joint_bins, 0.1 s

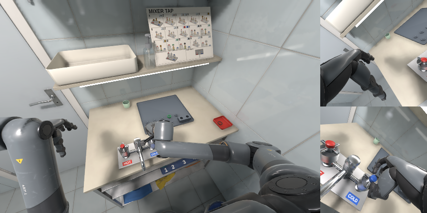R joints 26 47 -59 125 12 -76 67, 485 -73 117, 0 1 -100, 99 15 1, 15, tips 16 24 107, 26 67 109, 6 44 66, -13 42 59. L joints 11 8 2 138 7 -112 7, 468 267 272, 0 0 -100, -100 0 0, 96, tips 17 13 122, 29 -106 123, 6 -107 125, -18 -107 121. Torso joints 760. Base. Camera 130 -22 681, 71 -19 -68, -26 -96 0

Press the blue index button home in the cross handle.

128 128 128 128 128 128 128 43 128 128 128 128 128 128 128 128 129 128 128 129 128 128 128 128 128 128 128 255 128 128 128 128 128 128 128 128 128 128 128 128 128 128 128 128
